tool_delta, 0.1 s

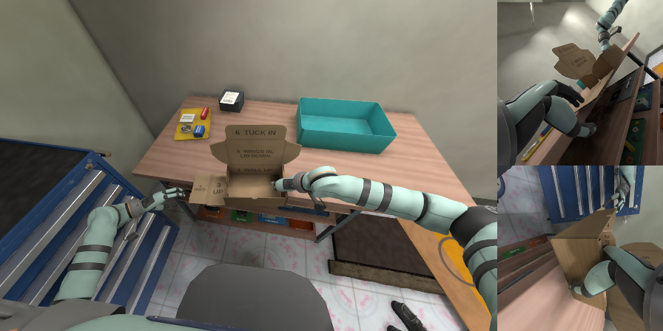R 119 547 324, 9 83 55, -100 9 2, 10, tips 10 26 104, 17 48 104, 4 49 103. L -268 561 272, 53 77 36, -64 64 -43, 43, tips 12 -12 104, 18 -67 105, 3 -68 105. Base. Head 6 46. Camera 1369, -1 79 61, 100 1 0

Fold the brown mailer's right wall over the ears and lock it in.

R493502501502512500514t501492500i500510501m500510501 L503503499500499498500t500500500i500500500m500500500 B500500500 E500500
